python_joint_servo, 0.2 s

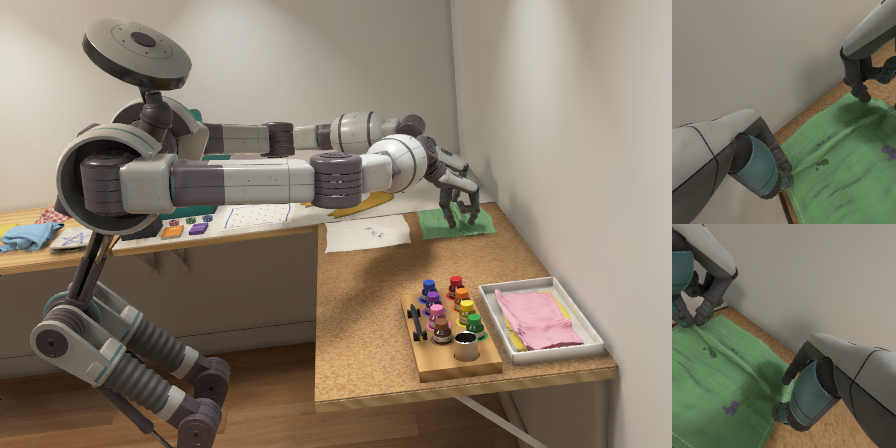R joints 114 1 -96 64 52 -64 69, 895 226 45, 0 1 -100, 99 10 0, 19, tips 21 31 153, 22 86 155, 9 54 89. L joints 94 53 -61 76 66 -55 12, 909 431 49, 1 0 -100, -99 15 -1, 0, tips 21 -42 153, 26 -59 153, 9 -56 78. Torso joints 377. Base. Camera 589 -1621 759, -3 94 -34, 99 -2 -13
right.servo_j([1.993, 0.021, -1.675, 1.125, 0.902, -1.111, 1.202])
right.gripper.move(0.019)
right.move_thumb(0.021, 0.031, 0.153)
right.move_index(0.022, 0.086, 0.155)
right.move_middle(0.009, 0.054, 0.089)
left.servo_j([1.636, 0.930, -1.073, 1.325, 1.151, -0.955, 0.207])
left.gripper.move(0.000)
left.move_thumb(0.021, -0.042, 0.153)
left.move_index(0.026, -0.059, 0.153)
left.move_middle(0.009, -0.056, 0.078)
torso.move(0.377)
base.move(0.000, 0.000, 0.000)

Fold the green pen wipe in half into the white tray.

right.servo_j([1.988, 0.020, -1.676, 1.126, 0.896, -1.110, 1.207])
right.gripper.move(0.020)
right.move_thumb(0.020, 0.030, 0.153)
right.move_middle(0.009, 0.054, 0.093)
left.move_thumb(0.023, -0.057, 0.149)
left.move_index(0.028, -0.048, 0.149)
left.move_middle(0.009, -0.055, 0.079)
